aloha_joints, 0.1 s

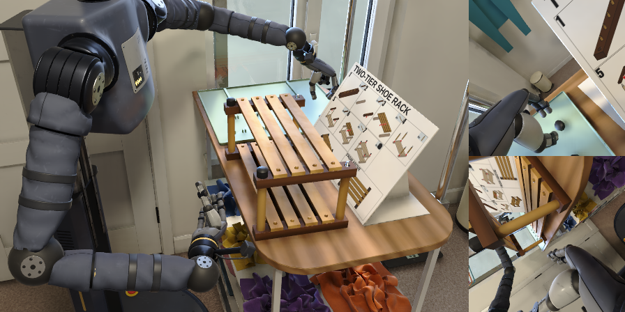R joints -14 32 -14 99 120 -78 55, 291 -99 128, -30 77 56, 24 63 -74, 96, tips 15 -12 123, 21 106 124, 4 106 125, -13 107 122, -28 104 102. L joints 39 68 -48 84 53 -50 37, 574 500 108, -1 -1 -100, -96 -29 1, 35, tips 15 -22 125, 24 -72 125, 6 -72 125, -10 -40 66, -21 -39 60. Torso joints 817. Base. Camera 461 -967 806, -11 83 -55, 99 12 -1
[0.676, 1.183, -0.843, 1.470, 0.921, -0.870, 0.639, 0.36, 0.015, -0.022, 0.125, 0.024, -0.072, 0.125, 0.006, -0.072, 0.125, -0.010, -0.040, 0.066, -0.021, -0.039, 0.060, -0.239, 0.558, -0.249, 1.725, 2.093, -1.370, 0.953, 1.00, 0.015, -0.012, 0.123, 0.021, 0.106, 0.124, 0.004, 0.106, 0.125, -0.013, 0.107, 0.122, -0.028, 0.104, 0.102, 0.817, 0.000, 0.000, 0.000]

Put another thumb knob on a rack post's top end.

[0.668, 1.110, -0.846, 1.348, 0.857, -0.831, 0.672, 0.36, 0.015, -0.023, 0.124, 0.024, -0.072, 0.125, 0.006, -0.072, 0.125, -0.010, -0.040, 0.066, -0.021, -0.039, 0.060, -0.240, 0.558, -0.249, 1.725, 2.093, -1.370, 0.952, 1.00, 0.015, -0.012, 0.123, 0.021, 0.106, 0.124, 0.004, 0.106, 0.125, -0.013, 0.107, 0.122, -0.028, 0.104, 0.102, 0.817, 0.000, 0.000, 0.000]
